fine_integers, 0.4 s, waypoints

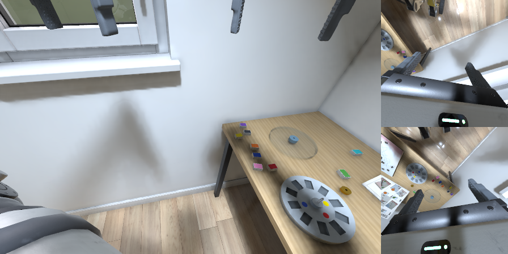R 403 29 475, 0 0 -100, 0 100 0, 110. L 280 291 480, 0 0 -100, 0 100 0, 110. Base. Head 25 42. Camera 117 35 510, 67 31 -67, 42 -91 0
40307,2921,47463,-1,-31406,-9,11000,28041,29115,48041,0,-31404,-6,11000,0,0,0,4377,7333

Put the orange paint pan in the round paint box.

40218,2926,47497,0,-31417,-8,11000,27953,29116,48065,-1,-31414,-5,11000,9181,-6,-12,4373,7328
